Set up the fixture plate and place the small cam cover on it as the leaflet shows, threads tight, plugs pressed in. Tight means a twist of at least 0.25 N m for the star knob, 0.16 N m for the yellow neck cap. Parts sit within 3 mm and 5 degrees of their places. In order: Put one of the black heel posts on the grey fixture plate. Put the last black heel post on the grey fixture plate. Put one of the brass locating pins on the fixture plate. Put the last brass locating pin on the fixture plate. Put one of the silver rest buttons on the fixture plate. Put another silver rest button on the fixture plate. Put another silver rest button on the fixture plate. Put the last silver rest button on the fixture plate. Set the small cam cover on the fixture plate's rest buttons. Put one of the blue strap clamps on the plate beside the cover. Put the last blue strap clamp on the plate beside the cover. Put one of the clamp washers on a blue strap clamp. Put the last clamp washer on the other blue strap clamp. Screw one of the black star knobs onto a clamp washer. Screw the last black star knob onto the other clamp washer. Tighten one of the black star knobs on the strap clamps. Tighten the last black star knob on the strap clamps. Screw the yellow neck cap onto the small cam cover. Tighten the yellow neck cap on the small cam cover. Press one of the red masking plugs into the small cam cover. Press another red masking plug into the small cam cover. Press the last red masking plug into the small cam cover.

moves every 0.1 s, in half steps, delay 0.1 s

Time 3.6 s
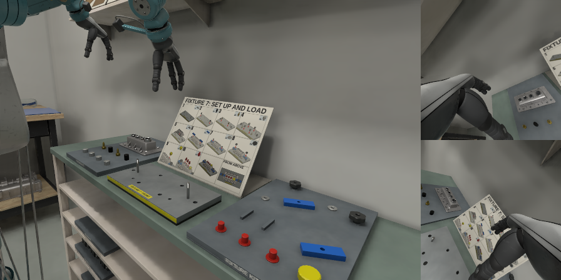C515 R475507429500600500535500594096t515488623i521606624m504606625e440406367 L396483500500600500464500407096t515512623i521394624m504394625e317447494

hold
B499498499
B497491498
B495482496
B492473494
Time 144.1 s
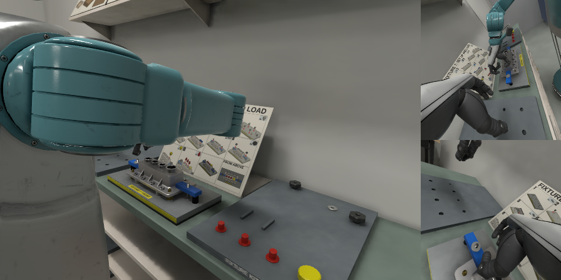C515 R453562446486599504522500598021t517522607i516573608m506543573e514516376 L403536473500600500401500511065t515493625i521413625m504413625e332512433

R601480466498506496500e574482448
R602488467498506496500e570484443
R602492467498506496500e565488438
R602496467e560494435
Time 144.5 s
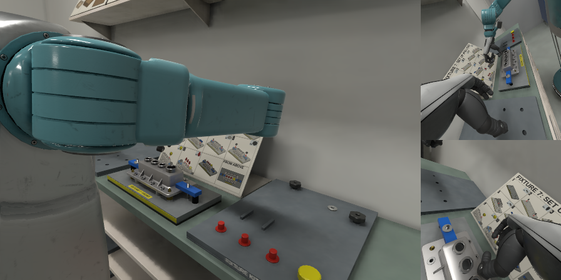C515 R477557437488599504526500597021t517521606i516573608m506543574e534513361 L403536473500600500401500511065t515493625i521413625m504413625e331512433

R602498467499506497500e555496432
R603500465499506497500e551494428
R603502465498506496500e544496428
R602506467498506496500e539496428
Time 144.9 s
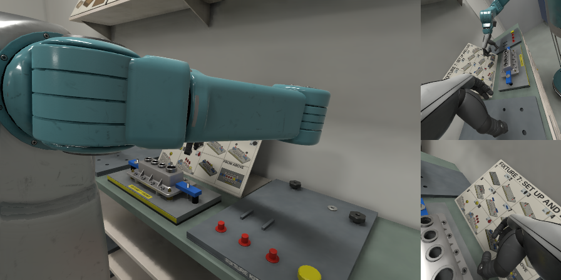C515 R500557430490599503530500595021t517521606i516573608m506543574e545512346 L403536473500600500401500511065t515493625i521413625m504413625e331512433

R602508467498506496500e534496429
R602508467499504497500e529498426
R603508465499504497500e523498428
R602512464499506497500e518498432
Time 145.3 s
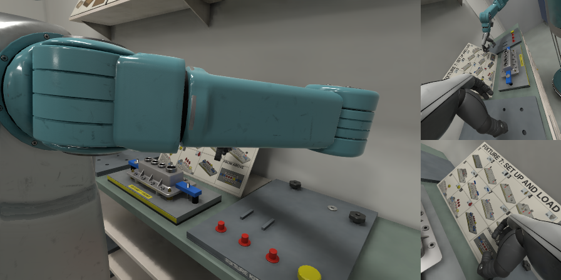C515 R519558423492600503533500594021t517521606i516573608m506543574e550511334 L403536473500600500401500511065t515493625i521413625m504413625e332512433

R601514466498506496500e514498439
R602516467498506496500e510498446
R602516467499506497500e507498451
R601518466499506497500
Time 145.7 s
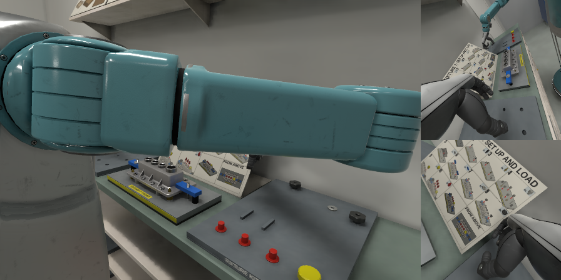C515 R541561415495600502537500593021t517521606i516573608m506543574e554511321 L403536473500600500401500511065t515493625i521413625m504413625e332512433

R601520466499506497500
R600522467499506497500
R600526467498506496500
R600530467498506496500
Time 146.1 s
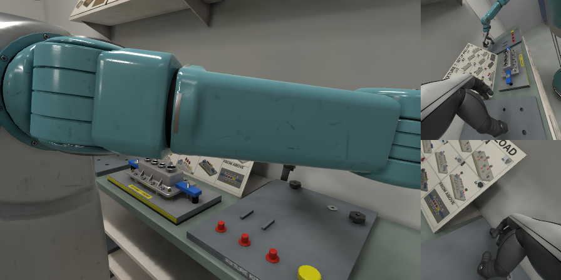C515 R566566407497600501541500591021t517521606i516573608m506543574e554512311 L403536472500600500401500511065t515493625i521413625m504413625e332512433

R598534466499506497500
R589538470500504496500
R574542476500504496500e499510506
R548538484499504497500e499506509
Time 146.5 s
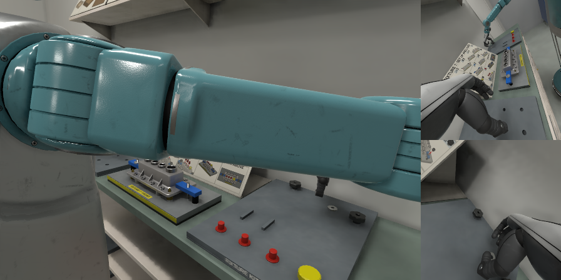C515 R584573401499600501544500590021t517521606i516573608m506543574e554514310 L403536472500600500401500511065t515493625i521413625m504413625e332512433

R526530492
R511518497
hold
hold
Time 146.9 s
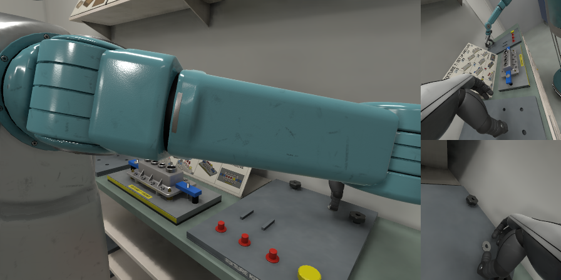C515 R591579398499600500546500589021t517521606i516573608m506543574e554515312 L403536473500600500401500511065t515493625i521413625m504413625e332512433

hold
hold
R502508504
R503518506
R501524505
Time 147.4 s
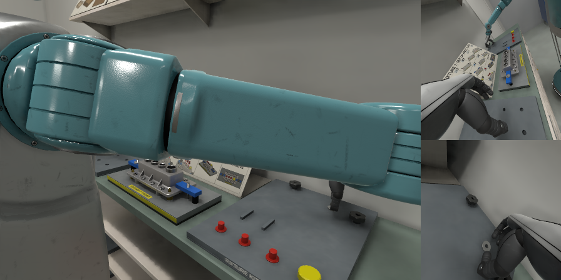C515 R592580399500600500546500589021t517521606i516573608m506543574e554516313 L403536472500600500401500511065t515493625i521413625m504413625e332512433

R501522503
R500512500
R500504500
hold
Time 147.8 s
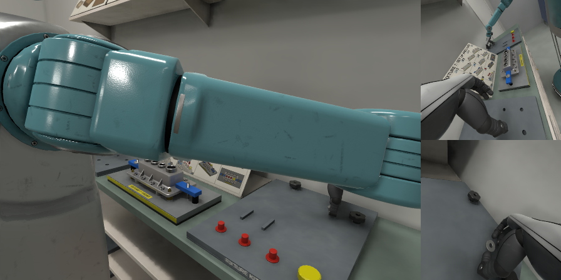C515 R592584400500600500546500589021t517521606i517573608m506543574e553517314 L403536472500600500401500511065t515493625i521413625m504413625e332512433

hold
Rt501505500i501495500
hold
Ri501495500
Rt500502500i500495500
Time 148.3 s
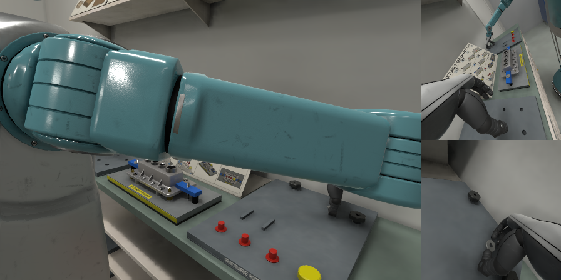C515 R592584400500600500546500589015t517525606i517568608m506543574e553517314 L403536473500600500401500511065t515493625i521413625m504413625e332512433

Ri500495500
Rt500502500i500495500
Rt500503500i500495500
R500502500t500504500i500495500
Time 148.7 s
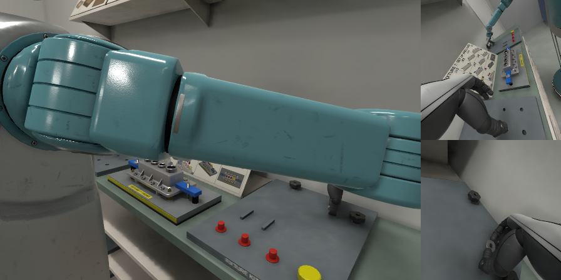C515 R592584399500600500546500589010t517528607i518563608m506543574e553517314 L403536473500600500401500511065t515493625i521413625m504413625e332512433

Rt500500499i500499499
Rt500502498i500497498m500500497
hold
Rt500504499m500500497
Rt500503499i501496499m500500497
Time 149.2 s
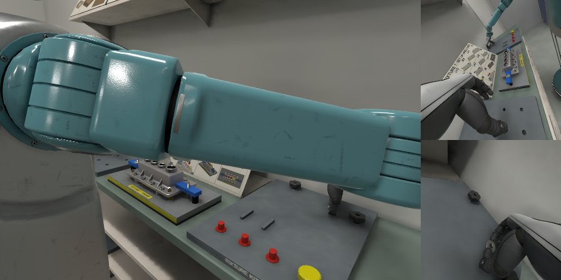C515 R592584399500600500546500589009t518528606i518562607m506543572e553517314 L403536472500600500401500511065t515493625i521413625m504413625e332512433

Rm500500497
R500504500m500500497
R500498500
R500492500m500500497
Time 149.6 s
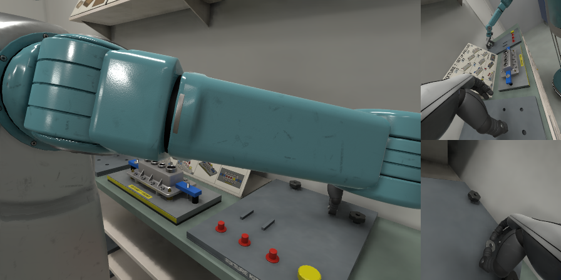C515 R592584399500600500546500589009t518529606i518563608m506543568e553517314 L403536472500600500401500511065t515493625i521413625m504413625e332512433

R490476501500502500500
R471458502502504501500
R445450503501506503500m500501499
R419456504502506504500
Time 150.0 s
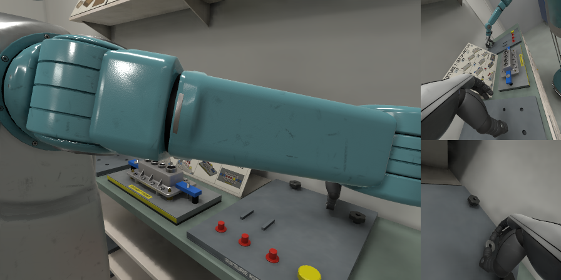C515 R589579400499600501547500588008t518530607i518563608m506543565e554515311 L403536473500600500401500511065t515493625i521413625m504413625e332512433

R404462507502508504500
R398472506501508505500
R396478505501508505500
R396482505501508505500
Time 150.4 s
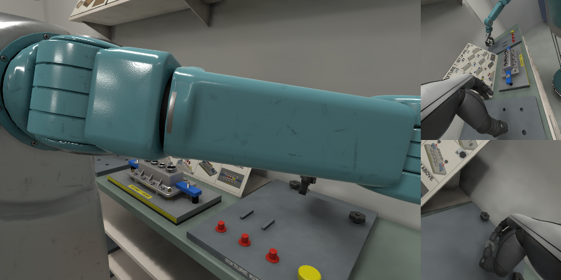C515 R569571401497600502552500586009t518530607i518563608m506544565e554513306 L403536472500600500401500511065t515493625i521413625m504413625e332512433

R393484505501508505500e501496514
R393486505501506505500e501496522
R395488506501506505500
R393490505501508505500
